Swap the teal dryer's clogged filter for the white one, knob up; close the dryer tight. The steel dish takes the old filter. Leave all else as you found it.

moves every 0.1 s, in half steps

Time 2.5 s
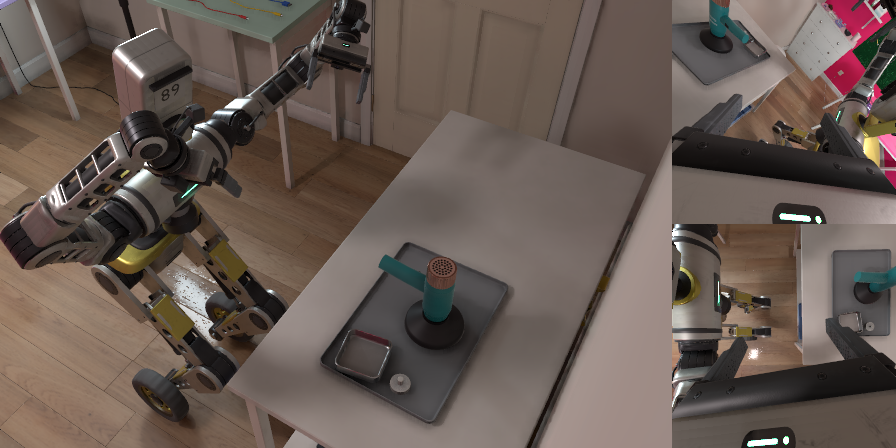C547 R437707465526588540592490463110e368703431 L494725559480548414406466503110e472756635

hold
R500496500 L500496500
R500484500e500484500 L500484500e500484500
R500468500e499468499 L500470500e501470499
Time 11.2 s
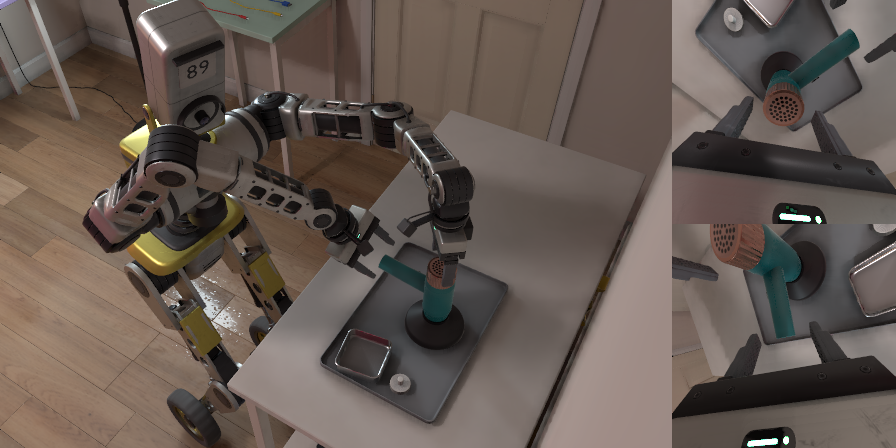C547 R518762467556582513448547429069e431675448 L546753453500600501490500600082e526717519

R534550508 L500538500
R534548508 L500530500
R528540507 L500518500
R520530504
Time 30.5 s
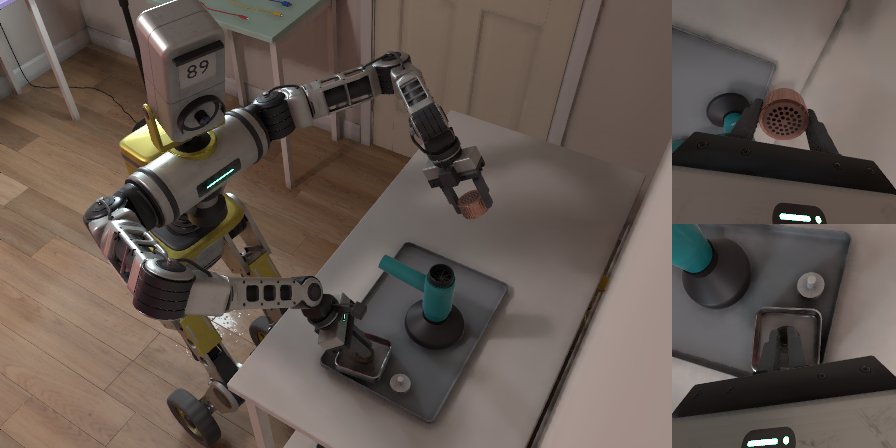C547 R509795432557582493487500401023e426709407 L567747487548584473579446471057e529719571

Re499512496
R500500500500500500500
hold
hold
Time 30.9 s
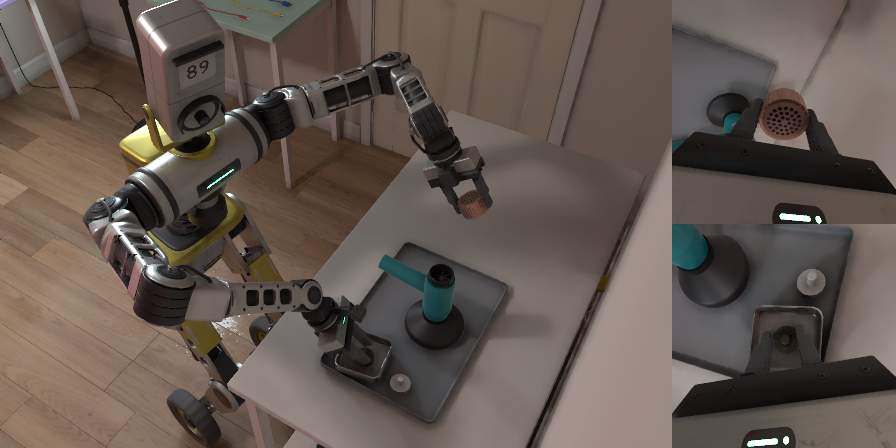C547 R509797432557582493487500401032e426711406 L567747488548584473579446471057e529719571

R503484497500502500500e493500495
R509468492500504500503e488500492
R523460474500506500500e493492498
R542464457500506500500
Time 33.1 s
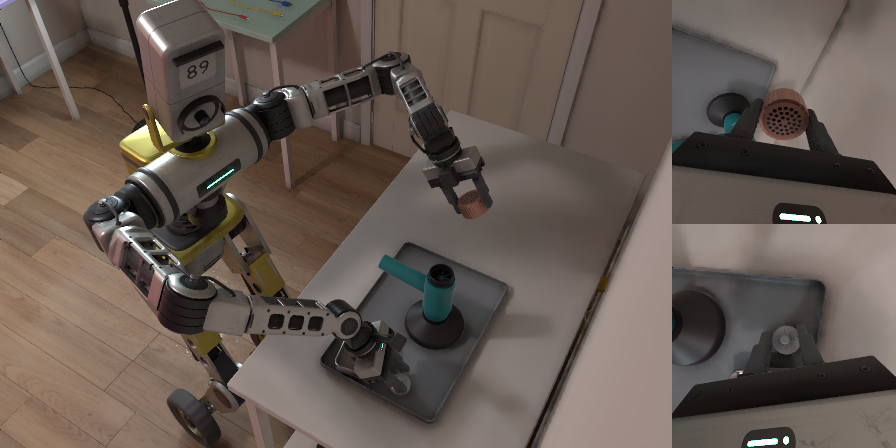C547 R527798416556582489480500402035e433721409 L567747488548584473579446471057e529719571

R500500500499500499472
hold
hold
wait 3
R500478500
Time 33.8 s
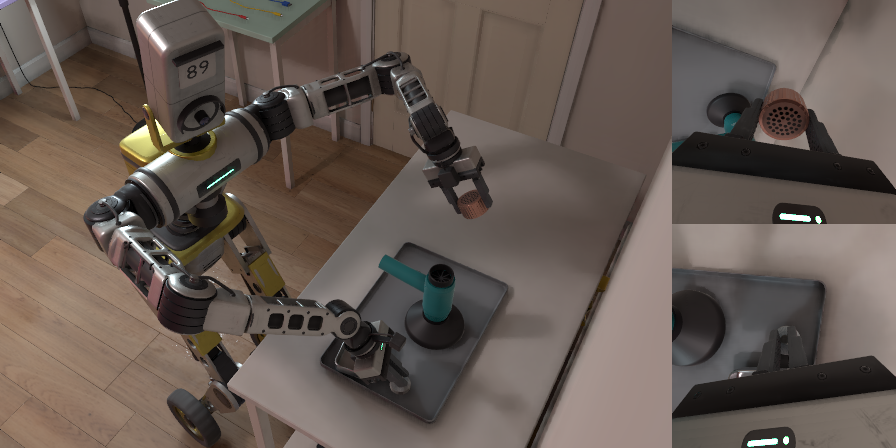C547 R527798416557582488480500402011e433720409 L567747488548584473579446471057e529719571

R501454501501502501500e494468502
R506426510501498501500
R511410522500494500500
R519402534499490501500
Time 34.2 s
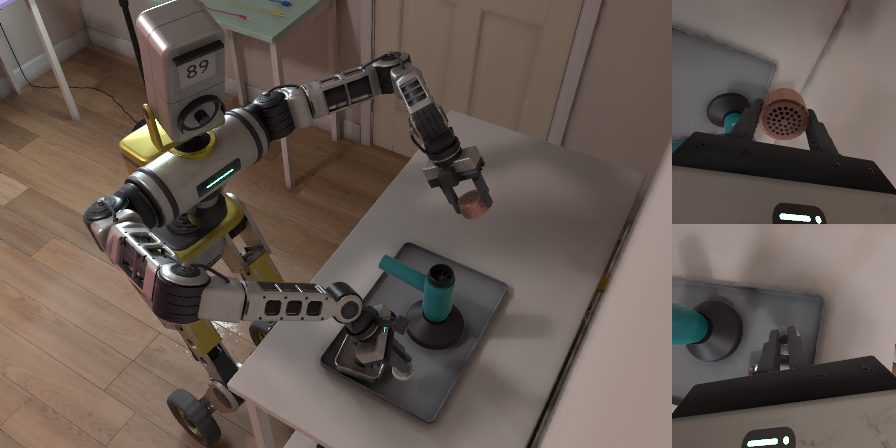C547 R528786417556582489481500402011e431713409 L567747487548584473579446471057e529719571

R526404544500488500500
R530406549500486500500
R528408550500486500500
R529408551500488500500
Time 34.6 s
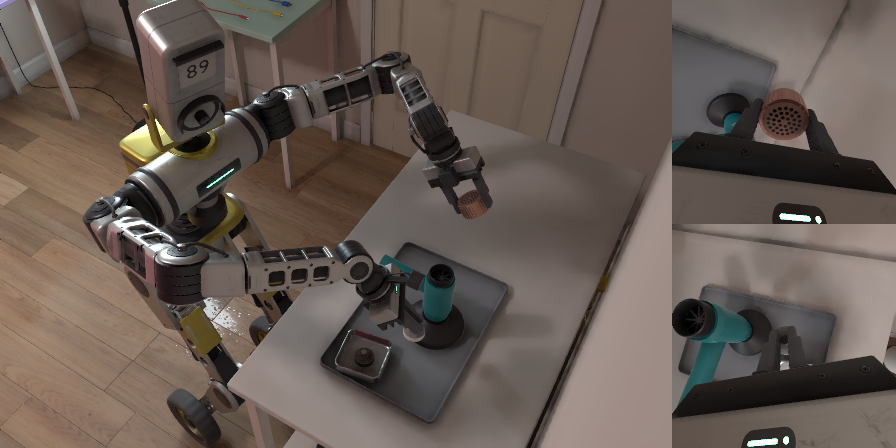C547 R534763428557582495491500400011e434706414 L567747488548584473579446471057e529719571

R532414554500488500500
R538430567500486500500
R546450579500486500500
R549474582500488500500
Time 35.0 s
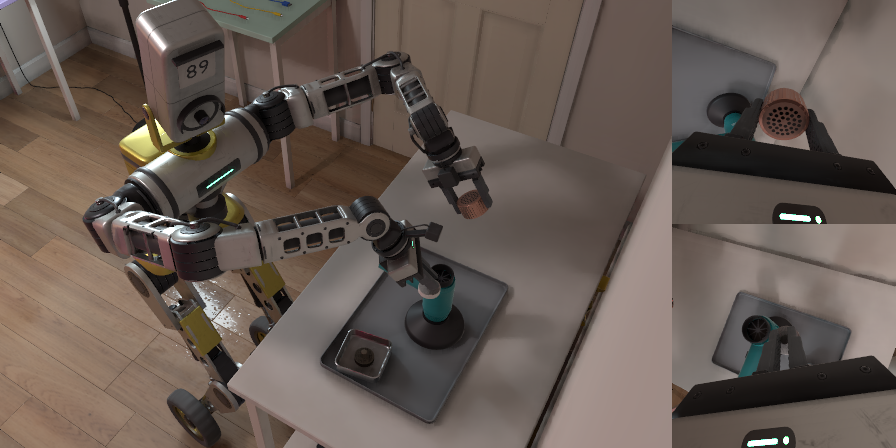C547 R542748442557582500501500400011e441703424 L567747487548584473579446471057e529719571

R542496575500488500500
R527516548
R513526521
R504520504500500497500
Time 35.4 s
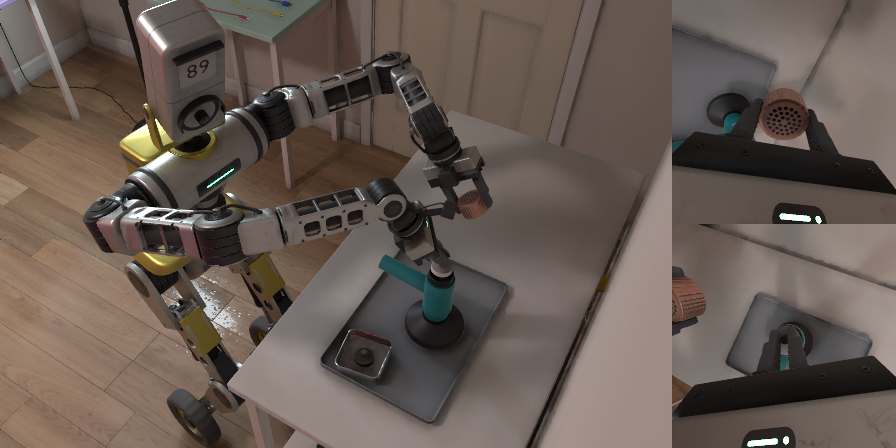C547 R549750453557582503506500400011e448706432 L567747488548584473579446471057e529719571

hold
hold
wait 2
R499502499
R499504499
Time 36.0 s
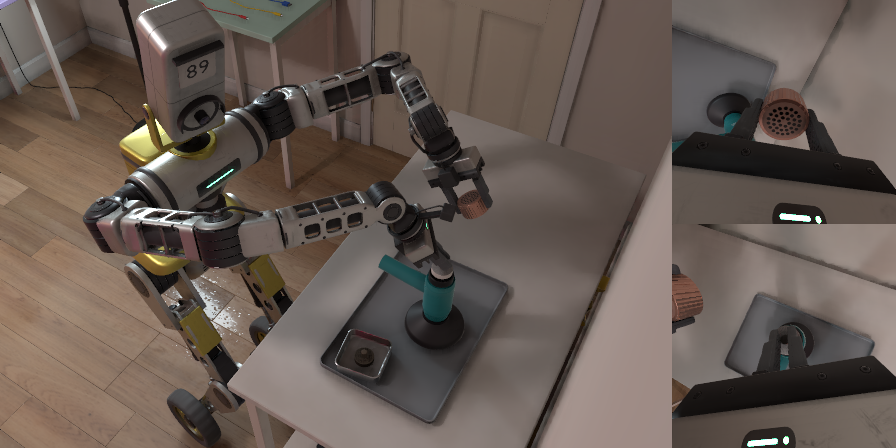C547 R549751453557582503506500400011e448706432 L567747488548584473579446471057e529719571

R500508500
R499510501
R499510501
R500510500
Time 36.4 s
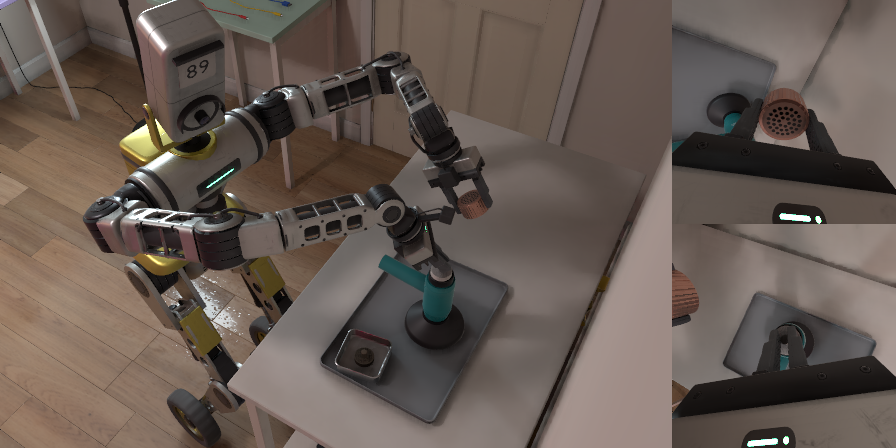C547 R548753453558582503506500400011e447707431 L567747488548584473579446471057e529719571

R500512500
R500512500
R500510500
R500510500
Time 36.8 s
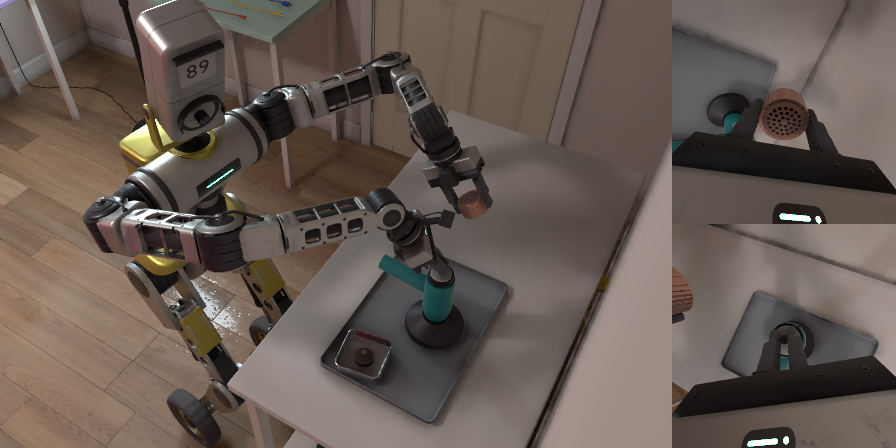C547 R548755453557582504506500400011e448708431 L567747488548584473579446471057e529719571

R500508500
hold
hold
hold
R500500500500500500513
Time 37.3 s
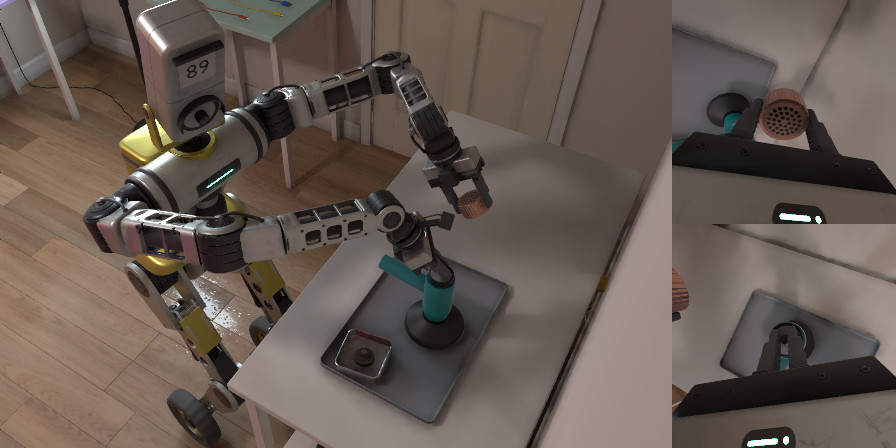C547 R548756453557582503506500400011e448708431 L567747488548584473579446471057e529719571

hold
hold
hold
R497492500503502500500
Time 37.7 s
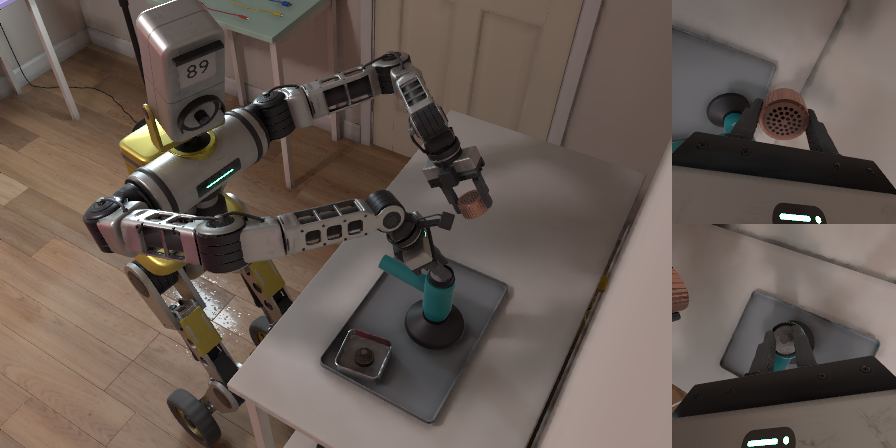C547 R548756453557582504506500400024e448708431 L567747488548584473579446471057e529719571

R494478500507508502500
R484468503513516502540
R470468508520522504540e478466487
R454480517524526503530
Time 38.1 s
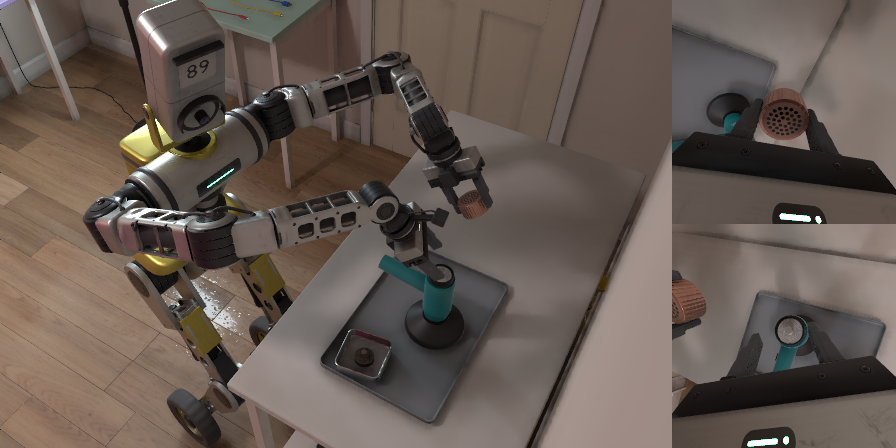C547 R544750454557582506493512401066e445704429 L567747488548584473579446471057e529719571

R442498522525528504500
R435512529525528504500 L498500494501498504500
R433516530525528504500 L490500482504496507500
R432518528525528504500 L481500466506492513500
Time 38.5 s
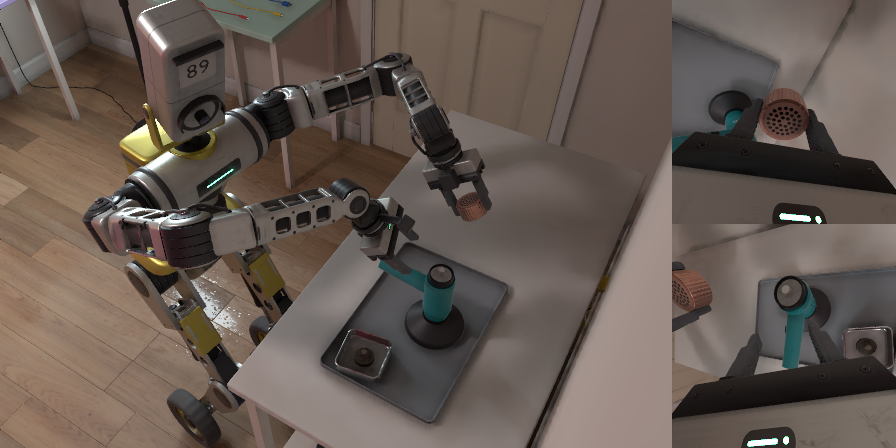C547 R530752461556582509472529408066e437697423 L566747485545586475582450472057e530718569

R432516528524528506500 L470502451509488522500
R439522527524528506500 L464502441510486526500
R452530524525528504500 L463502437511486528500
R469534517522524504500 L463500437511486528500
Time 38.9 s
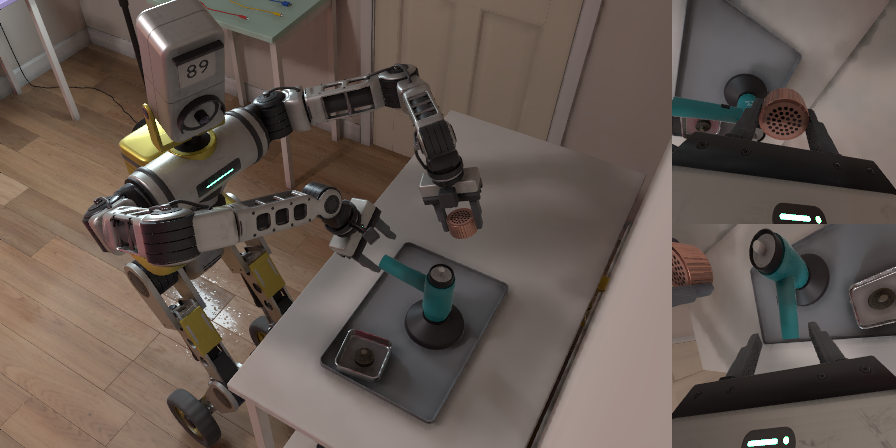C547 R518757466556582512454543423066e430692420 L558748473529595486592468478057e532714551

R488532508515518502500 L461500435510486529500
R500524503508510503500e505502506 L461500435510486529500
R501512501504504502500 L463500437511486528500e478486402
L465502443510488526500
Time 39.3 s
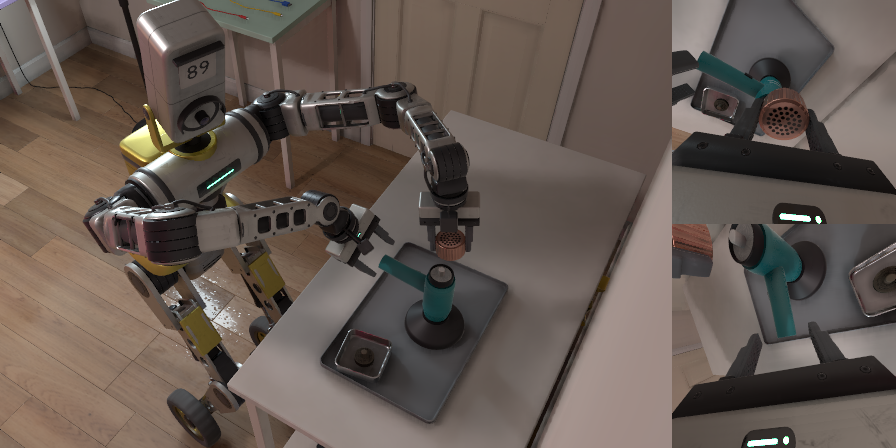C547 R518762467556582513448547429066e431692421 L550748459509600496599490486057e528712531

L470506451509488522500
L482518468505492514500
L493526483502496506500
L498524494
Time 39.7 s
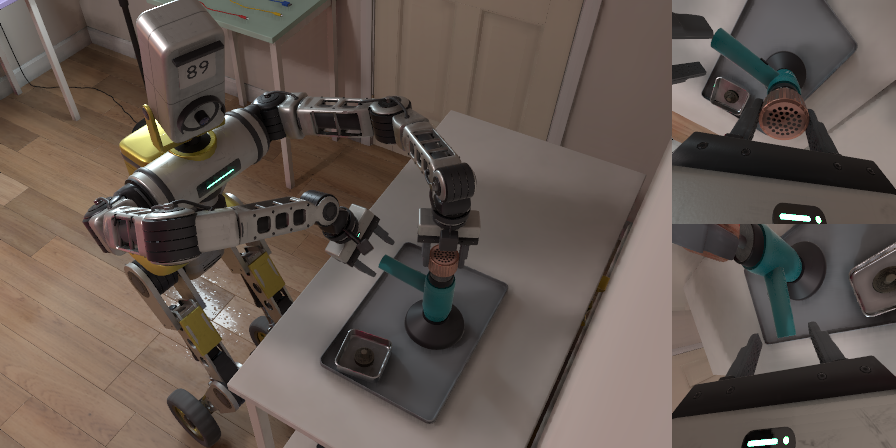C547 R517761467556582513448547428066e431692421 L547752453500600500600500491057e525713520

hold
hold
hold
R500502500
R501504501 L501500501
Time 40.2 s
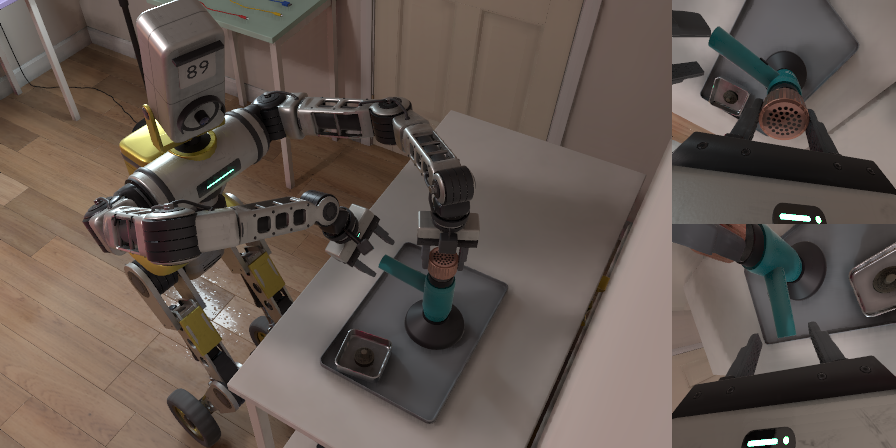C547 R517761466556582513448547428066e431692421 L547752453500600500600500491057e525714520

R508516503 L501502501
R521530506 L501506501
R531546508 L501508501
R535554509500498500500 L501508501
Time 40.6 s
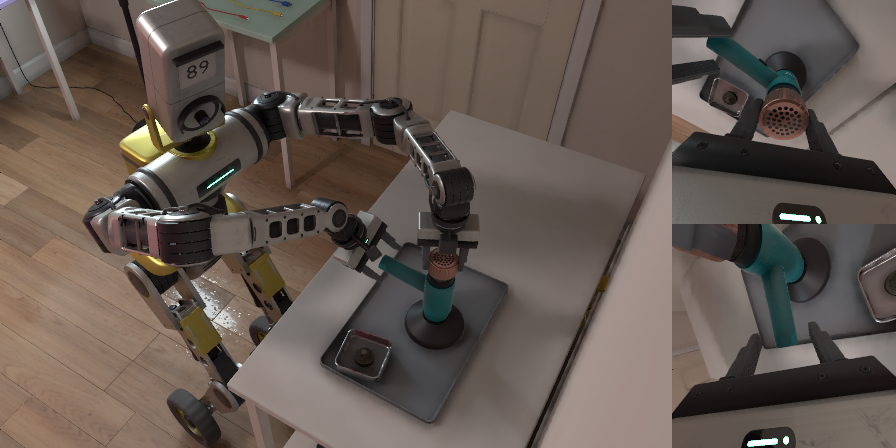C547 R522769468555582513448547428066e435695423 L547754453500600500600500491057e525714520

R531548508 L500508500
R524536506 L500508500
R513520502
hold
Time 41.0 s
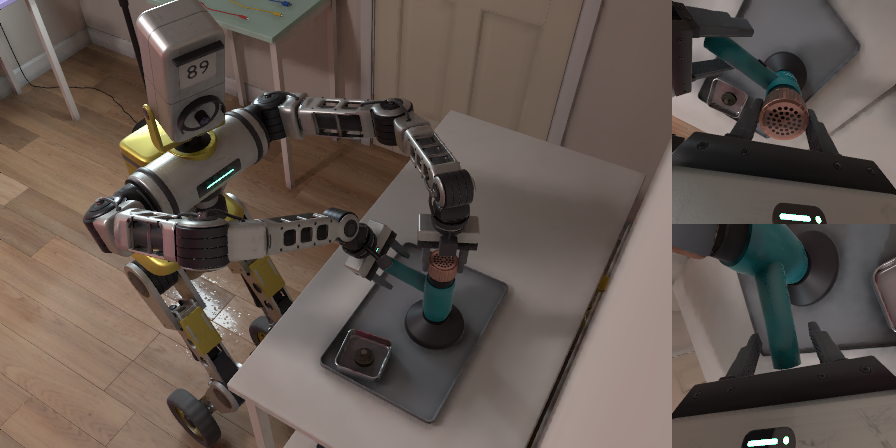C547 R527776469555582514449547428066e441701425 L547755453500600500600500491057e526715521

hold
R500500500500500500460
R500500500500500500460
R500500500500500500470
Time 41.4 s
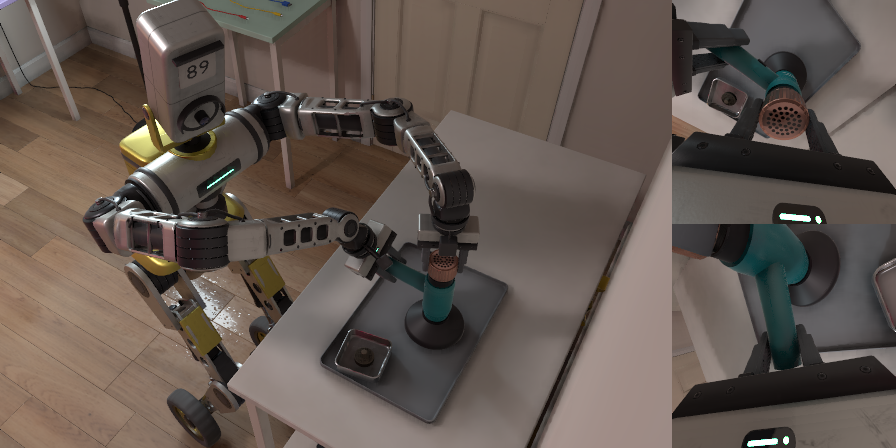C547 R527775469556582514449547428034e441701425 L547755453500600500600500491057e526715521

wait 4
L499502501
L497506500
L500510500
L500512500
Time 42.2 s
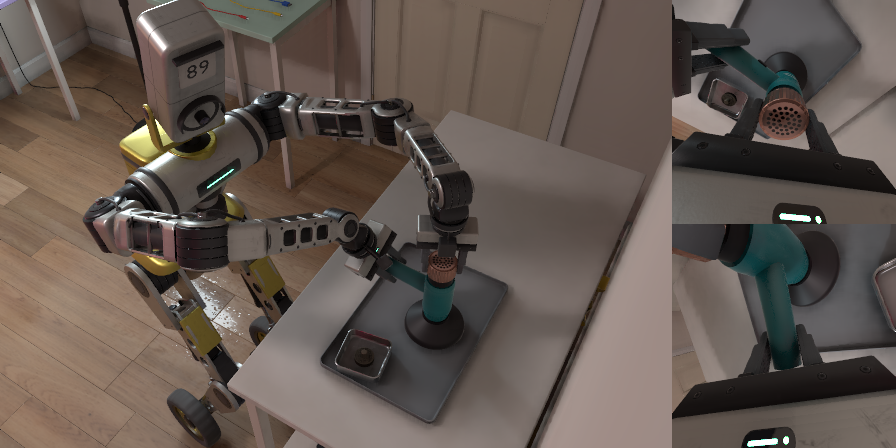C547 R527775469555582514449547428034e441701425 L547756453500600500600500491057e526715521

L500512500
L500510500
L500510500
L500510500
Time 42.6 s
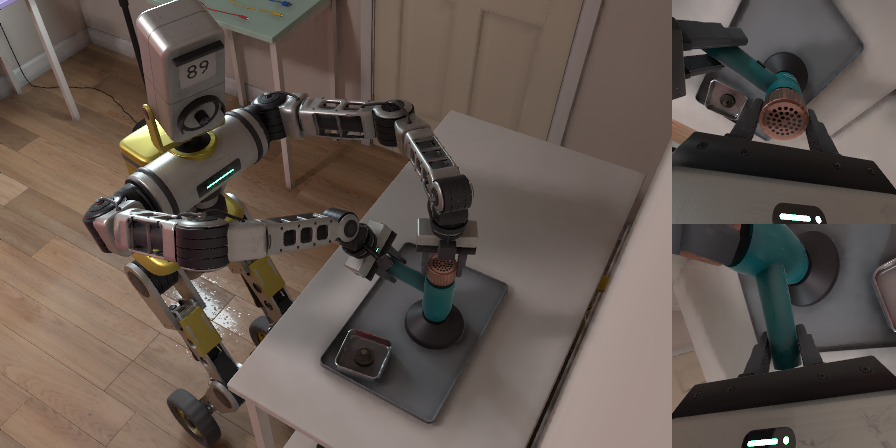C547 R527775469555582514449547428034e441701425 L547758453500600500600500491057e526717521

hold
L500502500
hold
hold
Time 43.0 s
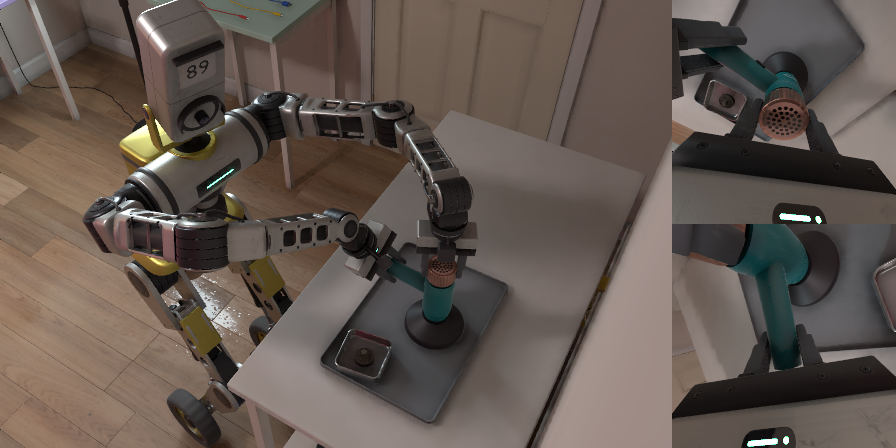C547 R527775469556582514449547428034e441701425 L547759453500600500600500491057e526717521

L500502500501526501500
L500502500501556501500
L500502500500582500500
L500504500500600500500
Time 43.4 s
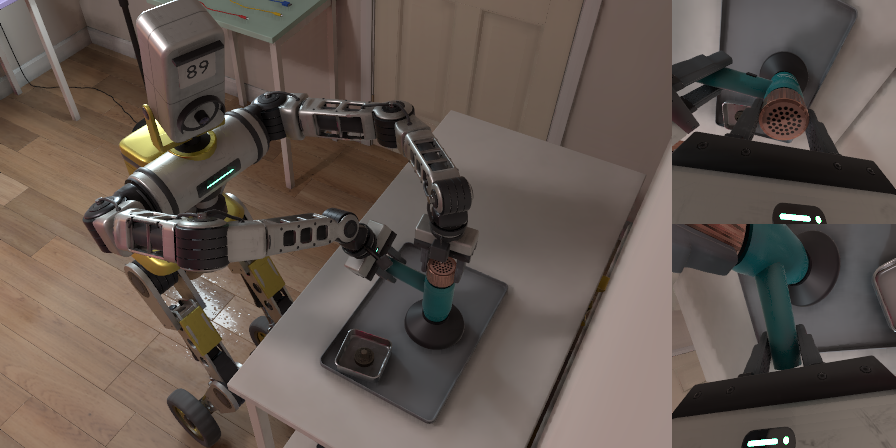C547 R527775469555582514449547428034e441701425 L547759453500600500585500448057e526717521

L500504500501608501500
L500504500501608501500
L500504500500608500500
L500504500501610501500
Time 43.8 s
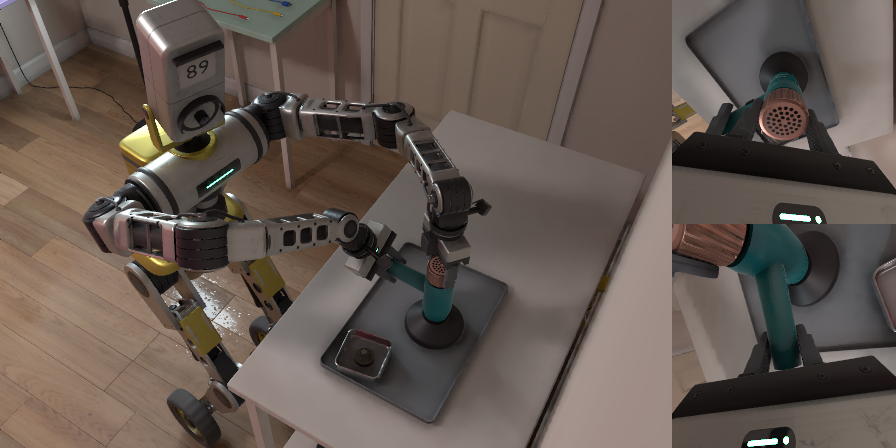C547 R527775469556582514449547428034e441701425 L547759453500600500532500405057e527718521

L500504500501610501500
L500504500500610500500
R500500500 L500504500500608500500
L500504500501608501500
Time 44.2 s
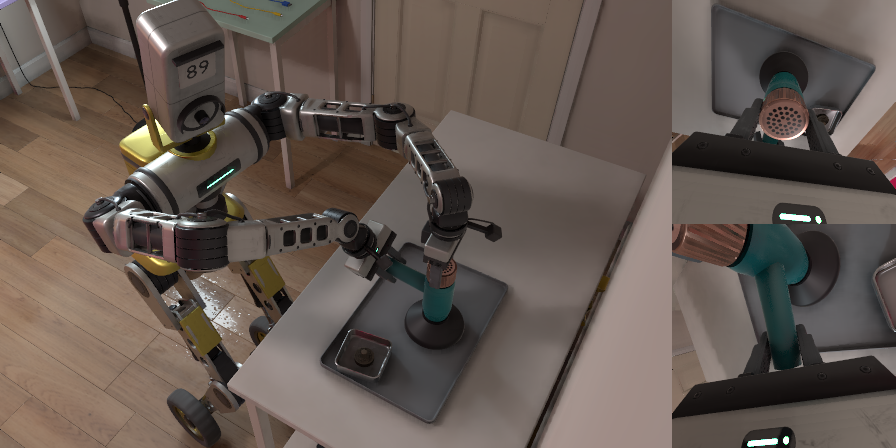C547 R527775469556582514449547428034e441701425 L547759453500600500445500416057e527719521

L500504500501610501500
L500504500500610500500
L500504500500610500500
L500504500500610500500
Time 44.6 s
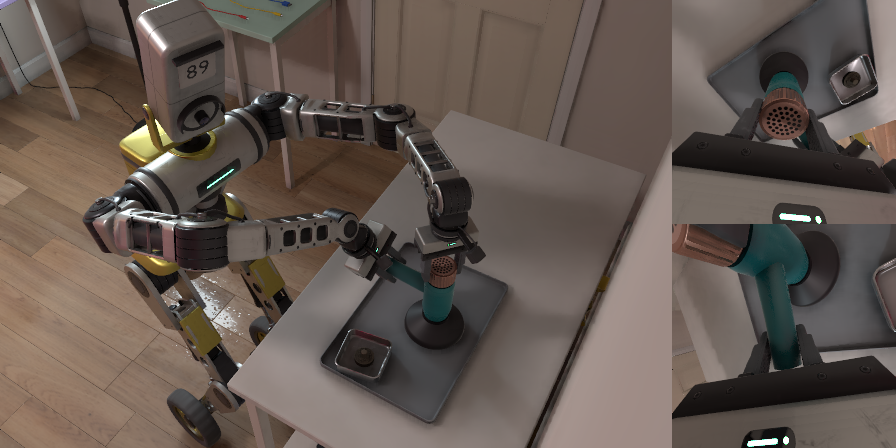C547 R527775469556582514449547428034e441701425 L547759453500600500402500482057e527719521

L500504500500610500500
L500504500500608500500
L500504500500608500500
L500504500500610500500
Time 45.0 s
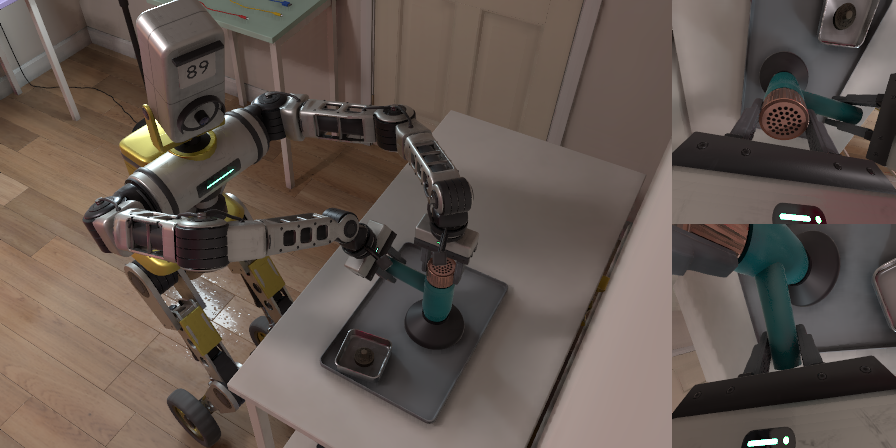C547 R527775469556582514449547428034e441701425 L547759453500600500419500558057e527719521

L500504500500610500500
L500504500500610500500
L500504500500610500500
L500504500500608500500
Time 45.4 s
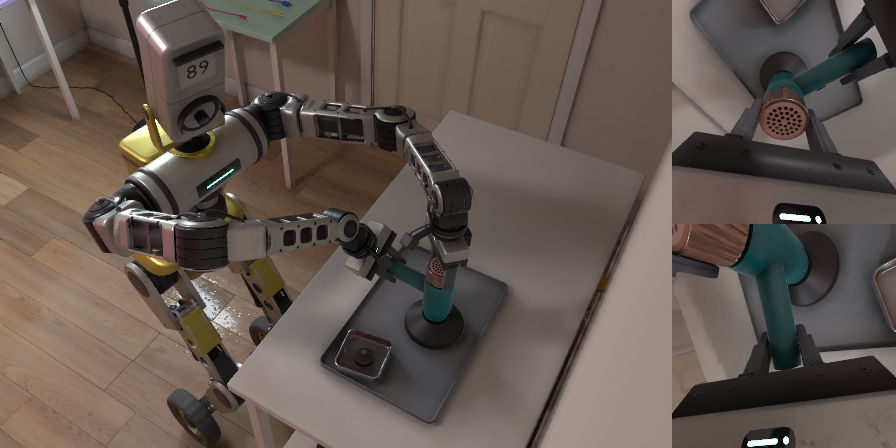C547 R527775469556582514449547428034e441701425 L547760453500600500486500599057e527720521

L500504500500608500500
L500504500500610500500
L500504500500610500500
L500504500500606500500
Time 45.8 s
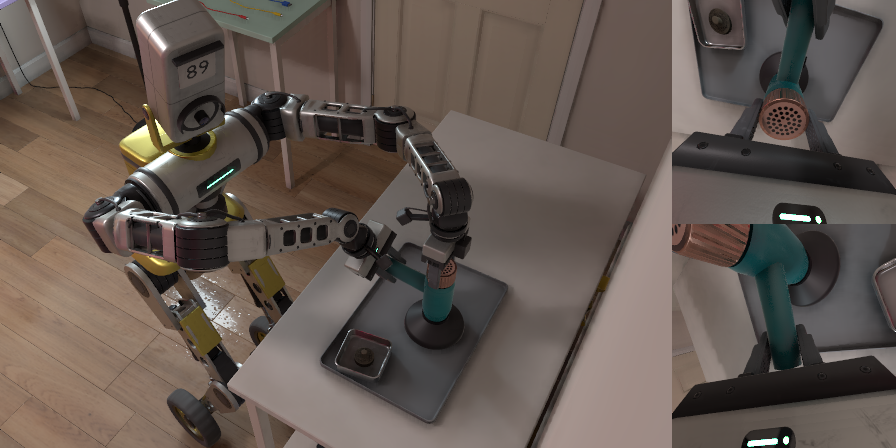C547 R527775469556582514449547428034e441701425 L547760453500600500562500579057e527720521

L500502500500590500500
L500502500500570500511
L500502500500540500500
hold
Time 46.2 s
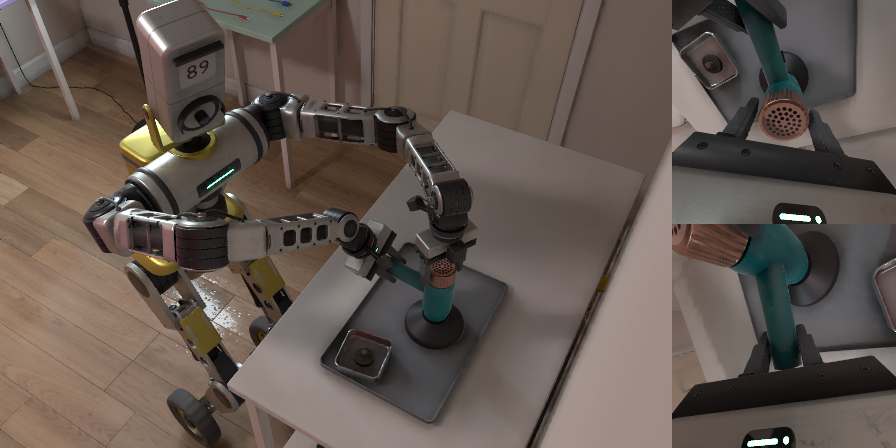C547 R527775469556582514449547428034e441701425 L547760453500600500589500546068e527720521

L500500500500502500500
L500498500500496500500
L500498500500474500500
L500500500500450500500
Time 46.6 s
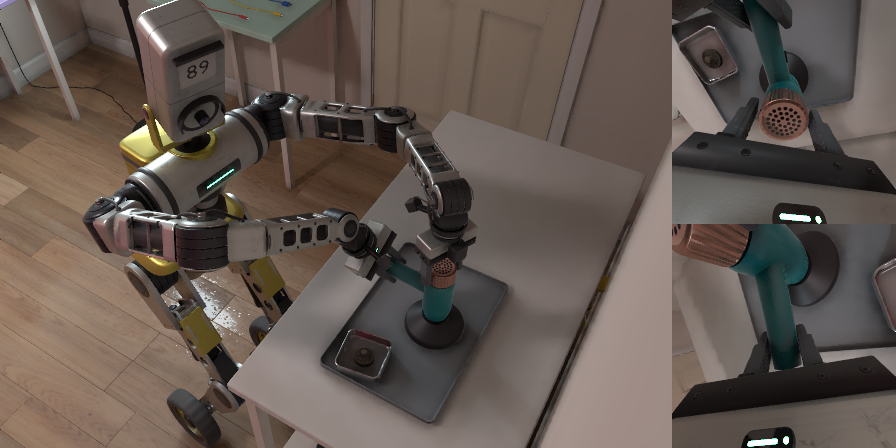C547 R527775469556582514449547428034e441701425 L547760453500600500582500557068e527720521

L500500500500424500500
L500500500500406500500
L500500500500400500500
L500500500500398500500
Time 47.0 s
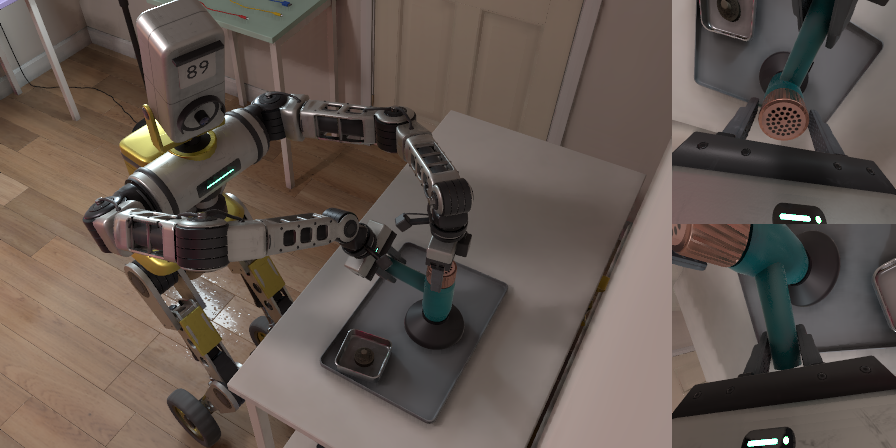C547 R527775469556582514449547428034e441701425 L547760453500600500528500596068e527720521

L500500500500396500500
L500500500500396500500
L500500500500398500500
L499500499500398500500e499490501
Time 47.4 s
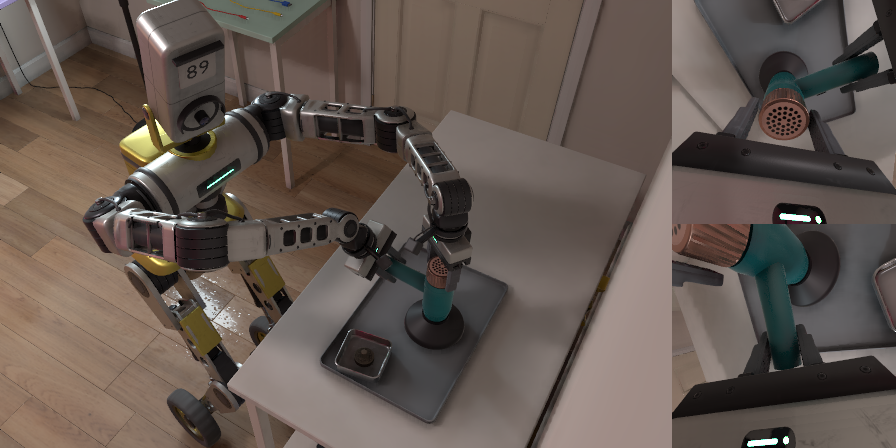C547 R527775469556582514449547428034e441701425 L547760453500600500463500593068e527720521

L499500499500396500500
L500500500500396500500
L500500500500398500500
L500500500500398500500
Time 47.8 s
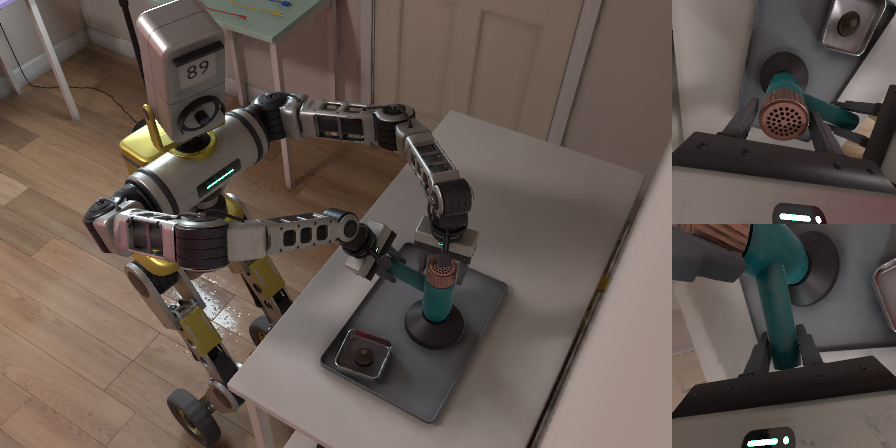C547 R527775469556582514449547428034e441701425 L547760453500600500409500541068e527719521

L500500500500396500500
L501500501500396500500
L500500500500398500500
L500500500500398500500
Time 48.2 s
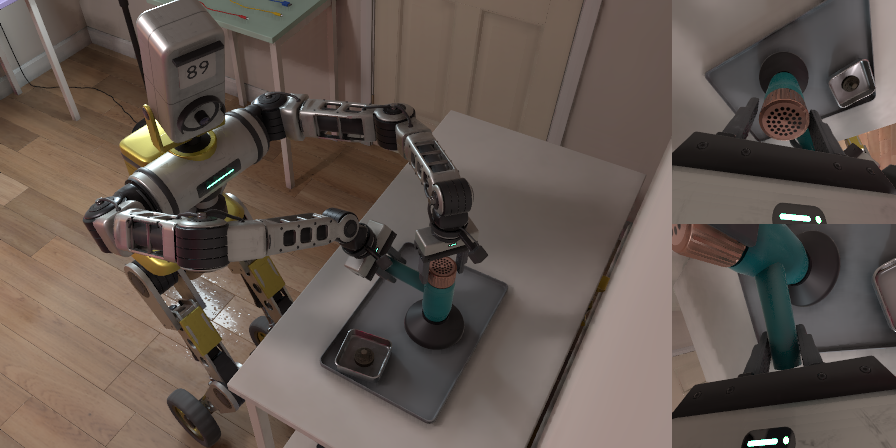C547 R527775469556582514449547428034e441701425 L547760453500600500409500458068e527719521

L500500500500398500500
L500500500500396500500
L500500500500396500500
L500500500500400500500
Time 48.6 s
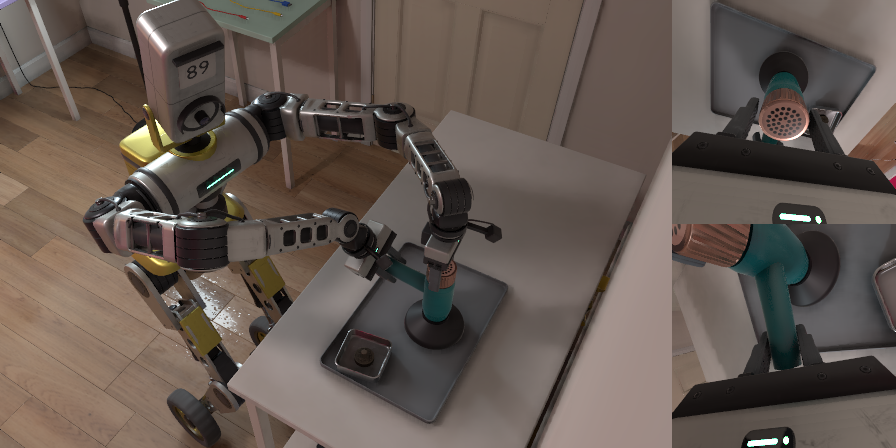C547 R527775469556582514449547428034e441701425 L547760453500600499463499407068e527719521

L500500500501414501500
L500500500501434501500
L500500500501464499500
hold
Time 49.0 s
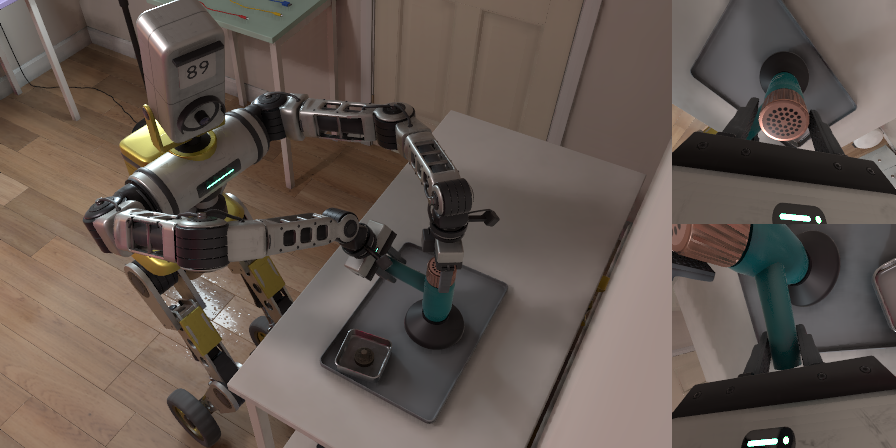C547 R527775469556582514449547428034e441701425 L547760453500600500502500400068e527718521

L500500500500498500500
L500500500500500500478
hold
hold
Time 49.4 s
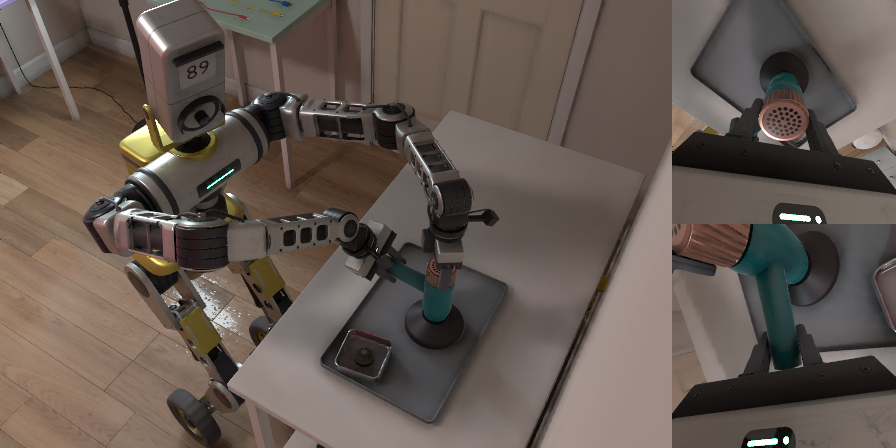C547 R527775469556582514449547428034e441701425 L547760453500600500502500400057e527718521

hold
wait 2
L500500500500526500500
L500500500500554500500
L500500500500580500500
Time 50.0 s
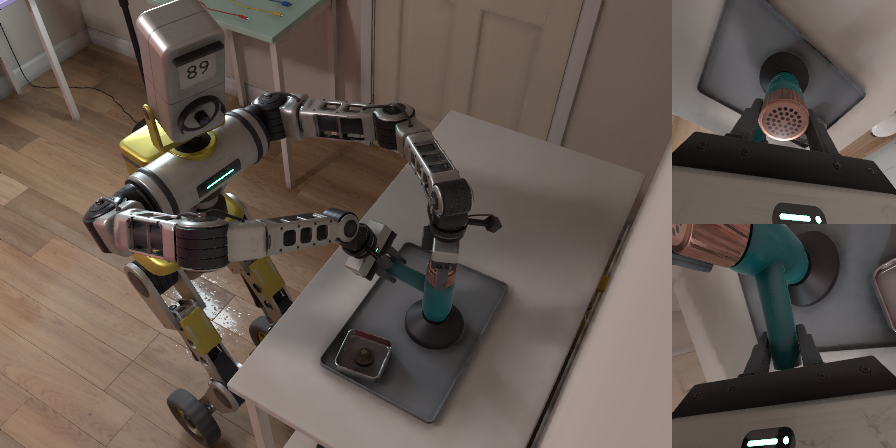C547 R527775469556582514449547428034e441701425 L547760453500600500476500403057e527718521

L500500500500596500500
L500500500500604500500
L500500500500606500500
L500500500499606501500
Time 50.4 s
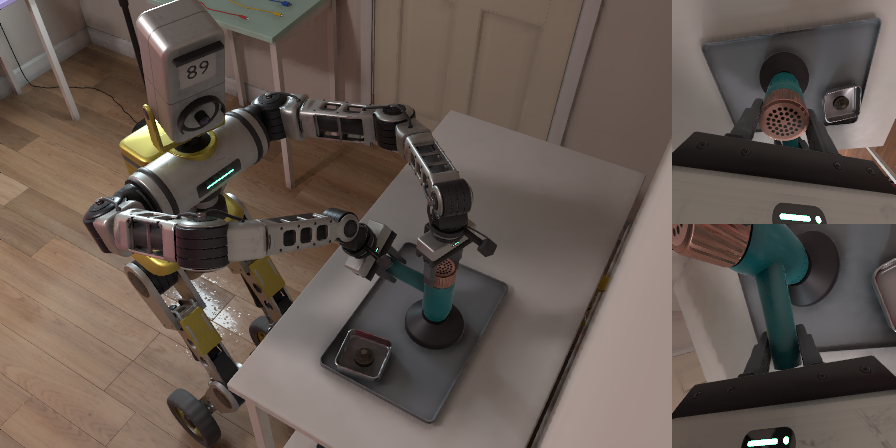C547 R527775469556582514449547428034e441701425 L547760453500600500415500447057e527719521

L500500500499606501500
L500500500500606500500
L500500500500606500500
L500500500499606501500
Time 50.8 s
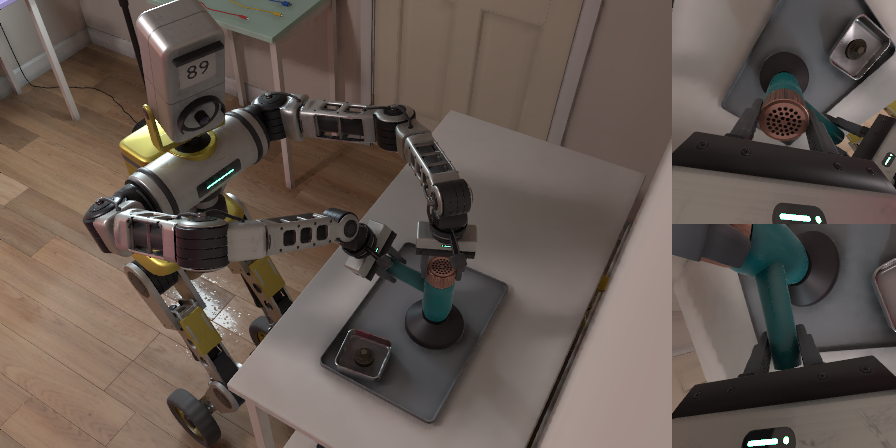C547 R527775469556582514449547428034e441701425 L547760453500600500402500522057e527719521

L500500500500606500500
L500500500501606501500
L500500500501606501500
L499500501500606500500
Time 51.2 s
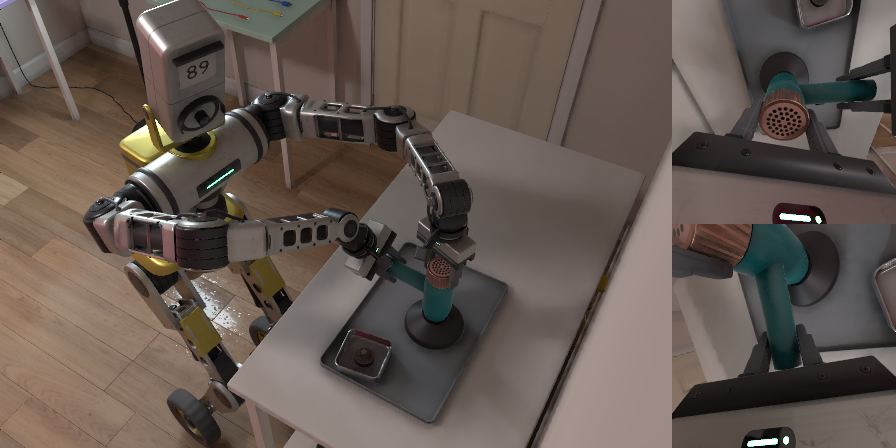C547 R527775469556582514449547428034e441701425 L547760453500600500446500584057e527720521

L499500501500606500500
L500500500501606501500
L500500500501604501500
L500500500500592500500
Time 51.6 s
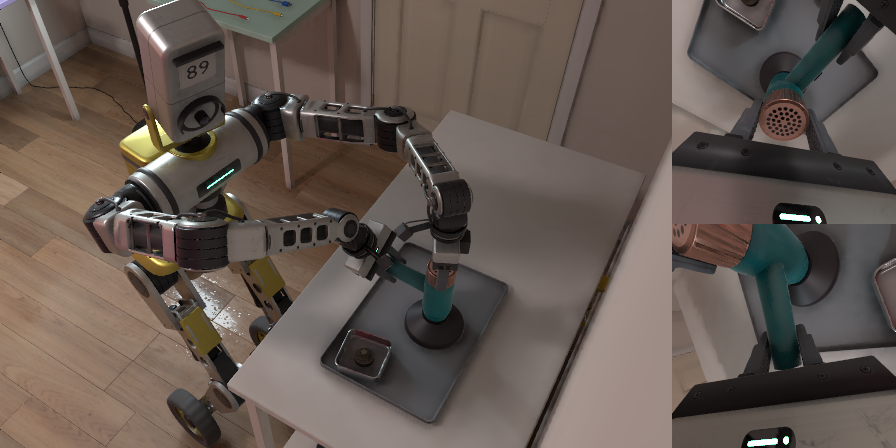C547 R527775469556582514449547428034e441701425 L547761453500600500520500598057e527720521

L500500500500576500500
L500500500501558501500
L500500500501546501500
L500500500500538500500
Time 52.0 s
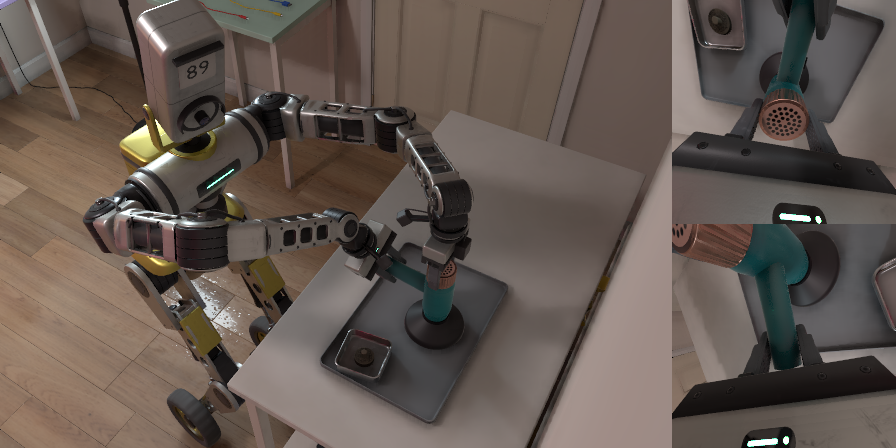C547 R527775469556582514449547428034e441701425 L547761453500600500556500583057e527721521

L500500500500534500500
L500500500500522500500
hold
hold
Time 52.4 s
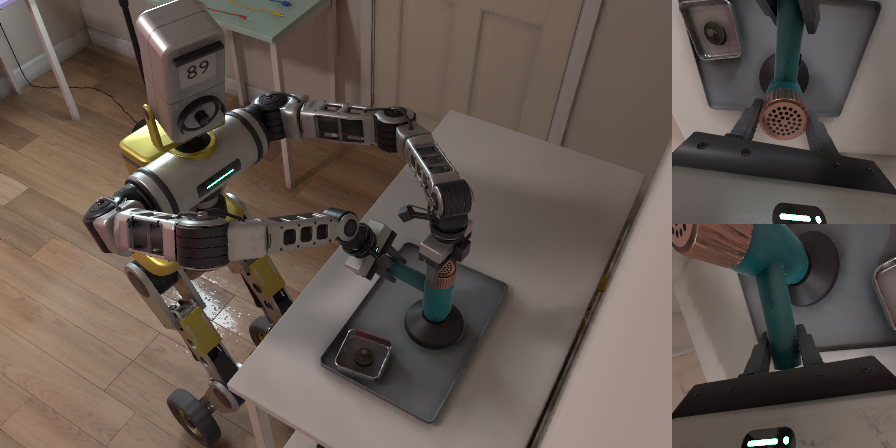C547 R527775469556582514448547428034e441701425 L547761453500600500565500576057e527721521

R499500499500498500536 L500500500500504500527
hold
hold
hold
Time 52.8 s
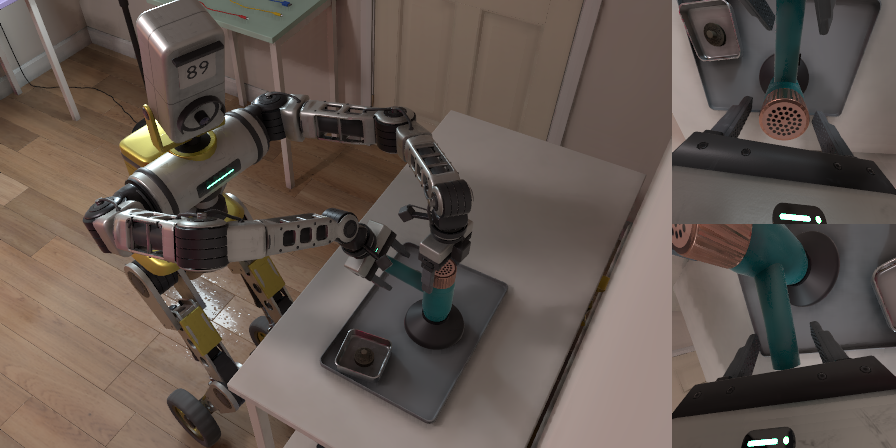C547 R526775469556582514449547428070e441701425 L547761453500600500566500575084e527721521

R500498500 L500496500
R496490498 L500480500
R486480496 L499460501
R476466494 L495442510496500496500
